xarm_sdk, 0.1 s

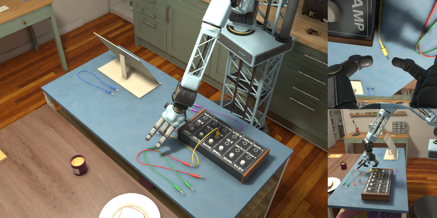R 703 244 62, 12 -29 -95, 94 34 2, 42, tips 0 -33 158, 30 125 157, 0 32 160, -30 125 157. Base. Camera 1332 1197 1325, -38 -60 -70, -84 54 0
arm.set_servo_cartesian([703.0, 244.3, 62.2, 178.9, 18.2, 109.5])
arm.set_gripper_position(233)
arm.move_thumb(0.0, -33.2, 158.2)
arm.move_index(30.3, 124.7, 156.9)
arm.move_middle(0.0, 31.8, 160.0)
arm.move_ring(-30.3, 124.7, 156.8)
base.move(0.0, 0.0, 0.0)

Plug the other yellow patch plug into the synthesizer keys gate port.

arm.set_servo_cartesian([706.8, 243.9, 51.7, 178.4, 18.2, 109.3])
arm.move_thumb(0.0, -33.1, 158.3)
arm.move_index(30.3, 125.1, 156.6)
arm.move_middle(0.0, 31.9, 159.9)
arm.move_ring(-30.3, 124.6, 157.3)
base.move(0.2, 0.0, 0.0)
